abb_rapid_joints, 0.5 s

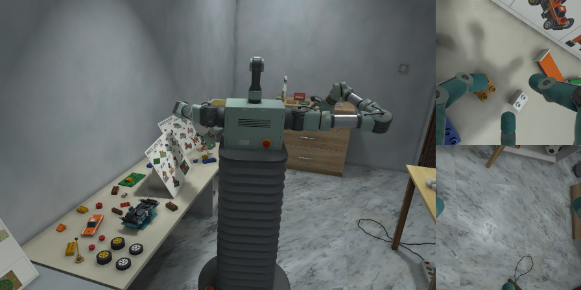R joints 88 102 -62 134 -99 86 -128, 346 -382 393, 51 30 -81, 70 -69 19, 142, tips 0 -82 147, 71 41 147, -71 41 147. L joints 81 37 -115 94 -162 86 91, 593 299 81, 44 36 -82, 63 52 57, 51, tips 0 34 147, 29 -17 147, -29 -17 147. Torso joints 428. Base. Camera -1424 76 901, 93 6 -37, 7 -100 2
T_ROB_R: MoveAbsJ [88.0,101.6,-61.9,134.1,-99.2,85.5,-127.5], vmax, fine, tool0;
T_ROB_R: g_MoveTo 142.1;
T_ROB_R: Set_thumb [0.0,-81.8,146.7];
T_ROB_R: Set_index [70.7,40.8,146.7];
T_ROB_R: Set_middle [-70.7,40.8,146.7];
T_ROB_L: MoveAbsJ [81.5,36.6,-114.5,94.2,-161.5,86.1,90.8], vmax, fine, tool0;
T_ROB_L: g_MoveTo 51.5;
T_ROB_L: Set_thumb [0.0,33.9,146.6];
T_ROB_L: Set_index [29.2,-16.9,147.0];
T_ROB_L: Set_middle [-29.0,-16.9,146.7];
Set_torso [428.1];
Set_base [0.0,0.0,0.0];

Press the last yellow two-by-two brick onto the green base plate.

T_ROB_L: MoveAbsJ [75.9,34.9,-113.8,88.8,-163.8,82.6,93.1], vmax, fine, tool0;
T_ROB_L: g_MoveTo 51.4;
T_ROB_L: Set_thumb [0.0,34.0,146.6];
T_ROB_L: Set_index [29.2,-17.0,146.9];
T_ROB_L: Set_middle [-29.0,-16.4,146.5];
Set_base [-0.1,0.0,0.0];
